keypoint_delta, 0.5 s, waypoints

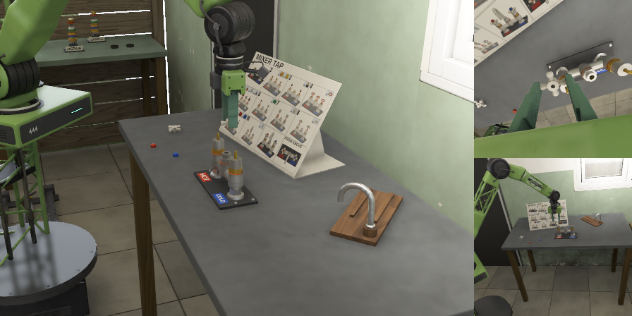R -16 484 1318, 0 100 0, 26 0 -97, 44. Base. Camera 616, 0 40 92, 100 0 0

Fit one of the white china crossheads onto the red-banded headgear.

R471497470498499489502500512 B500500500
